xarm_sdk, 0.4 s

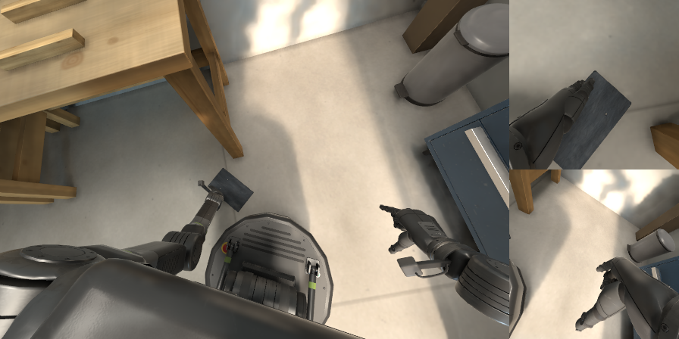R 307 -298 463, -19 0 -98, 97 18 -19, 72, tips 15 -12 123, 15 106 124, 6 44 75, -10 40 66, -22 38 60. L 354 332 67, 70 -21 -68, 44 -63 64, 31, tips 56 -104 75, 27 -143 97, 5 -156 99, -17 -146 96, -39 -123 85. Base. Head 15 50. Camera 286 19 1011, 19 17 -97, 23 -97 -12
right.set_servo_cartesian([307.4, -298.5, 462.5, -169.2, -2.1, 100.0])
right.set_gripper_position(634)
right.move_thumb(15.1, -11.9, 123.1)
right.move_index(15.1, 105.9, 123.6)
right.move_middle(6.1, 43.6, 74.5)
right.move_ring(-10.1, 40.4, 65.9)
right.move_little(-21.5, 38.5, 59.7)
left.set_servo_cartesian([353.5, 331.6, 66.9, 136.5, -20.6, 53.3])
left.set_gripper_position(276)
left.move_thumb(55.7, -103.6, 74.6)
left.move_index(27.1, -143.3, 96.9)
left.move_middle(4.7, -156.1, 98.9)
left.move_ring(-17.5, -145.9, 96.2)
left.move_little(-39.5, -123.2, 85.0)
base.move(0.0, 0.0, 0.0)
head.move(14.9, 50.0)

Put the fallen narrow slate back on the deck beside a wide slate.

right.set_servo_cartesian([307.4, -298.4, 462.7, -169.2, -2.0, 100.0])
right.set_gripper_position(632)
right.move_thumb(14.8, -11.5, 123.1)
right.move_index(15.2, 106.0, 123.6)
right.move_middle(6.2, 43.3, 74.0)
right.move_ring(-10.1, 40.5, 65.8)
right.move_little(-21.3, 38.5, 59.7)
left.set_servo_cartesian([376.8, 313.1, 66.4, 135.7, -20.4, 47.1])
left.set_gripper_position(266)
left.move_thumb(56.3, -103.5, 74.8)
left.move_index(26.6, -142.9, 97.4)
left.move_middle(3.4, -152.7, 102.8)
left.move_ring(-17.4, -144.6, 97.5)
left.move_little(-39.5, -123.3, 84.8)
base.move(-0.1, 0.2, 0.0)
